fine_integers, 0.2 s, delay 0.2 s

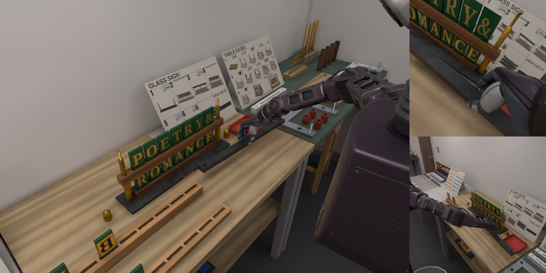R 512 -409 66, 2 24 -97, 100 -1 2, 23, tips 15 19 104, 17 55 105, 2 53 105, -11 51 102, -23 50 92. Base. Camera 85 403 729, 50 -65 -58, -80 -60 -1
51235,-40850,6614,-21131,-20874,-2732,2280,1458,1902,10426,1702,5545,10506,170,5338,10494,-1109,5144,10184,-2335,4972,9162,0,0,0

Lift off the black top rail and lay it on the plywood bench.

51327,-40976,5607,-21112,-20873,-2866,778,1799,6813,7329,1645,2546,9007,439,3880,9726,-953,4412,9958,-2300,4886,9142,23,6,2
